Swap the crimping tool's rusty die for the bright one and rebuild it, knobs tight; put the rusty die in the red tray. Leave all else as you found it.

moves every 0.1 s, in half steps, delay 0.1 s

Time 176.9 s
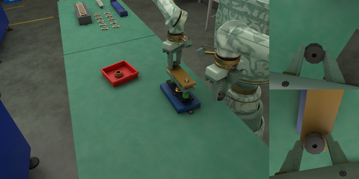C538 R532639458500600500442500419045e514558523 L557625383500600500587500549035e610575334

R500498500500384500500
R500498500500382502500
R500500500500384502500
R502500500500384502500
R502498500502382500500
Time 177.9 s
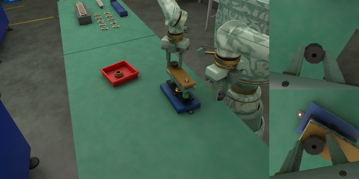C538 R532639458500600500590500456045e516548518 L557625383500600500587500549035e610575334

R502500500500494500460
R502500502500506500460
R502500500500524500500
R502500500500546498500
R502500500500576498500
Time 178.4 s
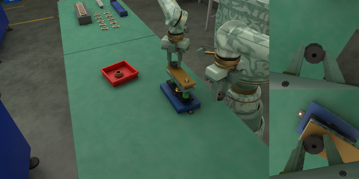C538 R532639458500600500584500445035e515548519 L557625383500600500587500549035e610575334

R502500500500602498500
R502500502498616498500
R502500502498618498500
R502500502498618498500
R502500502498616498500
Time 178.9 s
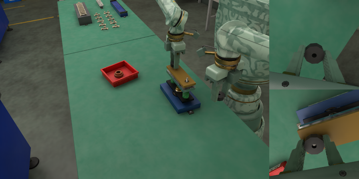C538 R532639458499600500511500401035e515552520 L557625383500600500587500549035e610575334

R502500502498616498500
R502500502498618498500
R502502502498616500500
R502502502498616500500
R501502504498616500500
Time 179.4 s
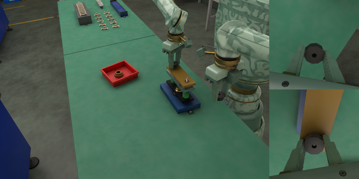C538 R532639457500600501420500440035e514559523 L557625383500600500587500549035e610575333

R501502504498618500500
R501502504498616500500
R501502504500616500500
R503502505500618500500
R503502505500616498500
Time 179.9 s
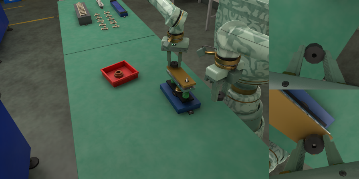C538 R532639457499600499413500550035e513568526 L557625383500600500587500549035e610575333

R503502505500616498500
R503502505500616498500
R503502505500618498500
R503502505500616498500
R503502505498616498500
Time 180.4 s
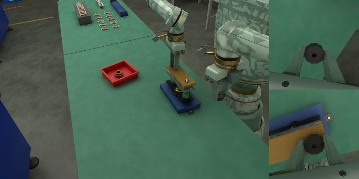C538 R532639457499600500499500600035e514577527 L557625383500600500587500549035e610575334

R503502505498616498500
R503502505498616498500
R503502505498618498500
R503502505498618498500
R503502505498610500500
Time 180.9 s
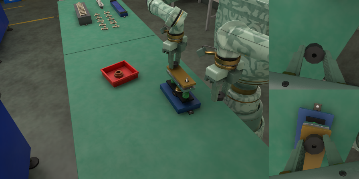C538 R532639457500600500586500551035e516587528 L557625383500600500587500549035e610575333

R503502505500570500500
R503502505500528500500
hold
hold
R502498502500500500500
hold
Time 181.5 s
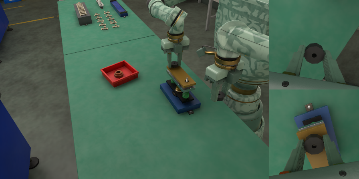C538 R532639457500600500598500521035e517590528 L557625383500600500587500549035e610575334

hold
hold
R502498500500500500500
hold
hold
hold
R502498500500500500500
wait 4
R502500502500450500511
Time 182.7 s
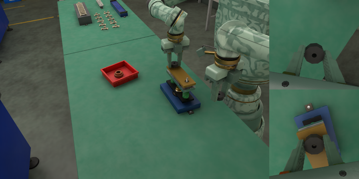C538 R532639457500600500598500520035e517590528 L557625383500600500587500549035e610575334

R502502502500404500500
R504502503500382500500
R502500502500384500500
R500498500500384500500
R500498500500384502500
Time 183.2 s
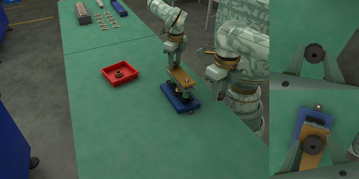C538 R533639458500600500549500587046e515581528 L557625383500600500587500549035e610575334

R500498500500384502500
R500498500500384500500
R500498500500384500500
R500498500500384500500
R502498500500384500500
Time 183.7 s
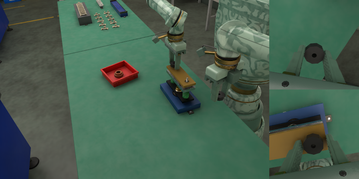C538 R532639458500600500459500591046e514573527 L557625383500600500587500549035e610575334

R502498500500384500500
R502500500500382502500
R500500500500382502500
R500498500500384500500
R500498500500384500500
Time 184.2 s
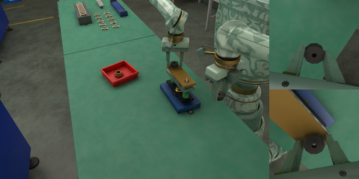C538 R532639458499600500400499499046e513563525 L557625383500600500587500549035e610575334

R500498500500382500500
R502498500500384500500
R502498500500384500500
R502500500500386502500
R500500500500384502500
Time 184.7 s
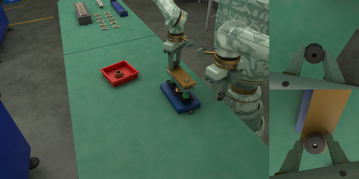C538 R533639458500600500442500418046e514557523 L557625383500600500587500549035e610575334

R500498500500384500500
R500498500502384500500
R502500500500390502500
R500498500500418502500
R502498502500454500500
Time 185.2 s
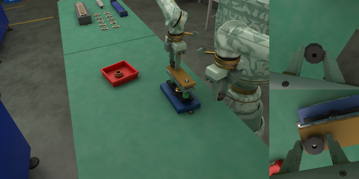C538 R532639458500600499541500409046e515551520 L557625383500600500587500549035e610575334

R500498500500478500500
R500500500500488500460
R500500500500498500460
R502500500500506500490
R502500500500518500490
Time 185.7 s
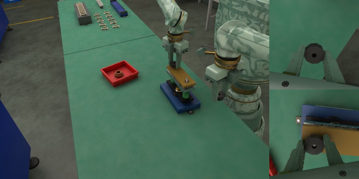C538 R532639458500600499560500420035e515550520 L557625383500600500587500549035e610575334

R502500500500532500490
R502500502500566500500
R502500502500598498500
R502500502500614498500
R502500502500614498500
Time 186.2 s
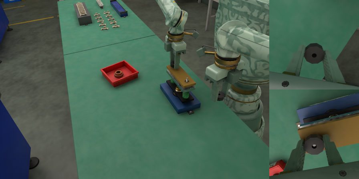C538 R532639458500600500509500400035e514554521 L557625383500600500587500549035e610575333

R502500502500616498500
R502500502498616498500
R502500502498616498500
R502500502500616498500
R501500504500618498500
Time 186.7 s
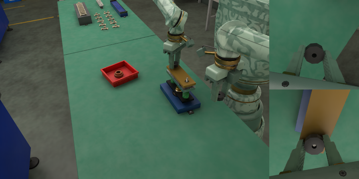C538 R532639457500600500426500433035e514559523 L557625383500600500587500549035e610575333

R501500504500616498500
R501500504500616498500
R501500504500610498500
R503500505500572498500
hold
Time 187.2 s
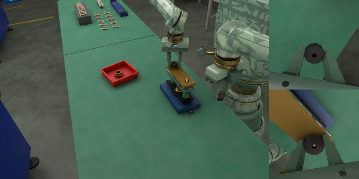C538 R532639457499600500404499529035e513566525 L557625383500600500587500549035e610575333

R503500505500504498500
hold
R503500505500504498500
R503500505500516498500
R503500505498530498500
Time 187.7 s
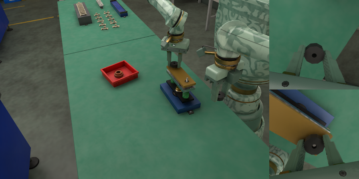C538 R532639457499600500409499542035e513567525 L557625383500600500587500549035e610575334

R503500505498540498500
R503500505500542498500
R503500505500544498500
R503500505500544498500
R503500505500544498500
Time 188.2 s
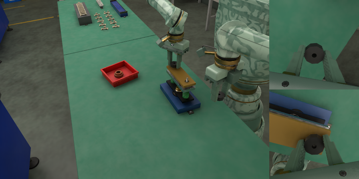C538 R532639457499600500428500570035e513570526 L557625383500600500587500549035e610575334

R504500503500544498500
R500500502500544500500
R500500502500544500500
R500500502500544500500
R500500502500544498500
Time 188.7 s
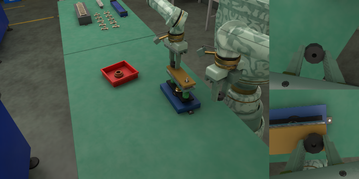C538 R533639458500600500460500591034e514574527 L557625383500600500587500549035e610575334

R498500502500536500500
R500500500500492502500
hold
R502500502500486500500
hold
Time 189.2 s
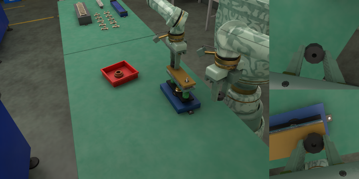C538 R533639458499600500470500595034e514574527 L557625383500600500587500549035e609575334

hold
R500498502500498500526
R500494502
hold
R502490498
R502474500
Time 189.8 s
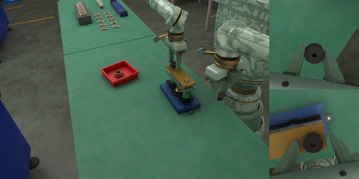C538 R533639458499600500469500595060e514574527 L557625383500600500587500549035e609575334

R502454502 L499498504
R498442510 L494498521
R496438520 L485500542
R491454543 L474500568
R487470567 L466500591
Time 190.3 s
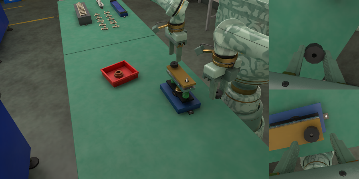C538 R532626461499600500469500595060e514566533 L555625389500600500587500549035e601576337

R482484588 L463500603
R481488604 L462500607
R480490610 L462500607
R480490610 L464500601
R480490610 L468502587
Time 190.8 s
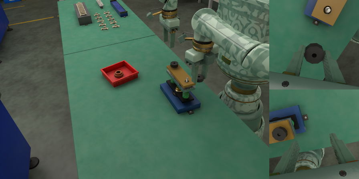C538 R528622482499600499469500595060e520563555 L546626413500600499587500549035e580579350

R478490608 L474506570
R484492593 L483514544
R488494571 L491522523
R491496543 L496520507
R495498524 L500516500
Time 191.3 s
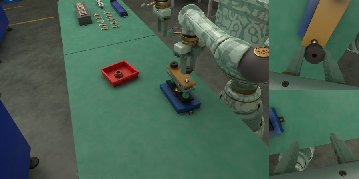C538 R523620508499600499469501595060e539563580 L540629429500600500587500549035e569583364

R498498510 L502508498
hold
hold
hold
hold
hold
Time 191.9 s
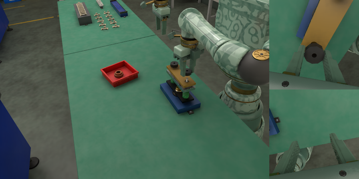C538 R522620510499600500469500595060e540563581 L540631429500600500587500549035e570584363

R500500500
hold
R500500500
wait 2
L500502500
L500506498
L502510498
L502512498
L502512498
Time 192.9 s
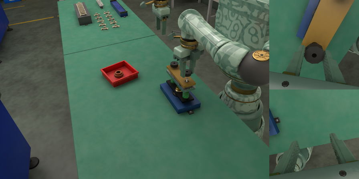C538 R522620510499600500469500595060e540563581 L540633429500600500587500549035e570585363

L502510498
L502510498
L500510500
L500510500
L500510500
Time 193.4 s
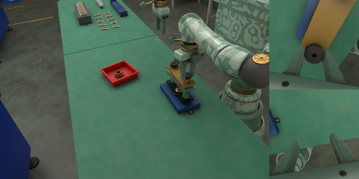C538 R522620510499600500469500595060e540563581 L540635428500600500587500549035e571586363

L500512500
L500512500
L500508502
hold
L500500500
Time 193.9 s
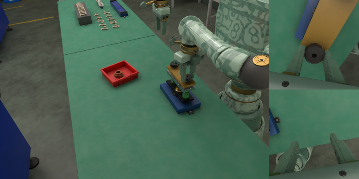C538 R522620510499600500469500595060e540563581 L540637428500600499587500549035e571587363

hold
hold
hold
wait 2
L498500502500506500500
L500500502502536500500
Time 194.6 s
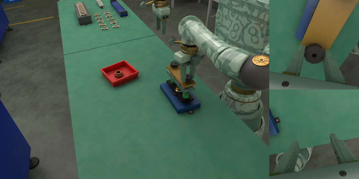C538 R522620510499600500469500595060e540563581 L540637428500600500587500549035e571587363

L500500502502570500500
L500500502500596500500
L500500502500610500500
L500500502500616500500
L502500500500616500500
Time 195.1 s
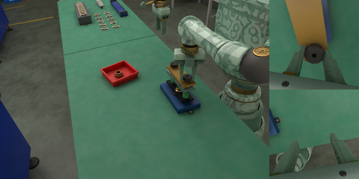C538 R522620510499600500469500595060e540563581 L540637428500600500594500467035e569579362

L502500500500616500500
L502500500500616500500
L502500500500616498500
L502500500500618498500
L504500501500616500500
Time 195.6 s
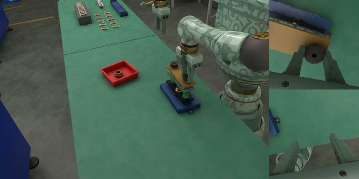C538 R522620510499600500469500595060e540563581 L540637428500600500519500402035e568570363

L504502499500616500500
L504502499500616498500
L504502499500618498500
L505502497500616498500
L503502496500616498500
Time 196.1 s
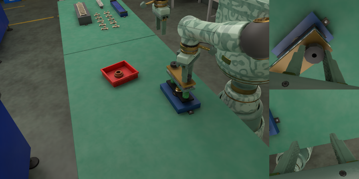C538 R522620510499600500469500595060e540563581 L540637429499600500432500427035e567564364

L503502496500618498500
L503502496500618498500
L503502496500618498500
L503502496500616498500
L501502496500616498500
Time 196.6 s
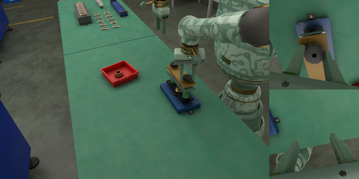C538 R522620510499600500469500595060e540563581 L540637429500600500406499533035e566556366

L501502496500616500500
L501502496500618500500
L501502496500618500500
L501502496500616500500
L501502496500614500500
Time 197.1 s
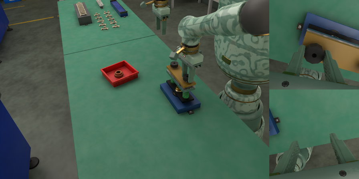C538 R522620510499600500469500595060e540563581 L540637429500600500481500598035e566550369

L500502498500606500500
L500502498500590500500
L500502498500554500500
L500502498500520500500
hold
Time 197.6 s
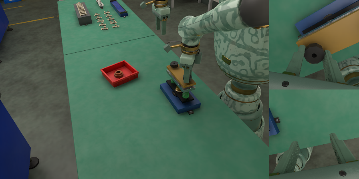C538 R522620510499600500469500595060e540563581 L540637428500600500542500591035e566547370

hold
L500500500500500500500
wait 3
L500500500500452500510
L500502498500406500500
L500502498500382500500
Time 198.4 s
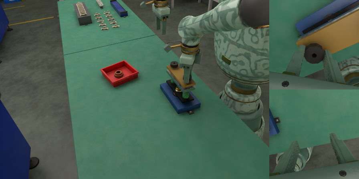C538 R522620510499600500469500595060e540563581 L540637428500600500523500597045e566549370

L500500500500382500500
L500498502500382500500
L502500502500384500500
L502500500498386500500
L500500500498386500500
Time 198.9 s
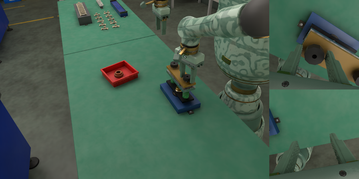C538 R522620510499600500469500595060e540563581 L540638428500600500426500568045e566554367

L500500500500384500500
L500498500500382502500
L502498500500382502500
L502500500500382500500
L500500500500382500500
